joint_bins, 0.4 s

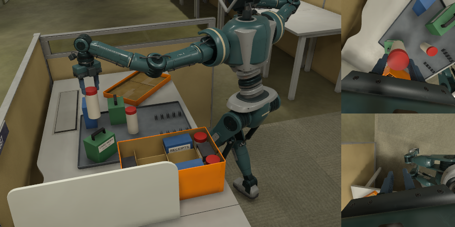R joints 129 76 -105 140 -67 98 -26, 275 -268 318, 1 0 -100, -100 0 -1, 26. L joints 107 93 -74 49 -115 111 -45, 220 771 332, 1 4 -100, 9 -100 -4, 54. Torso joints 398. Base. Camera -961 1211 949, 68 -50 -53, -61 -79 -4

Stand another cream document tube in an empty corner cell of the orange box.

128 128 128 128 128 128 127 60 128 128 128 128 127 128 128 115 128 122 133 174
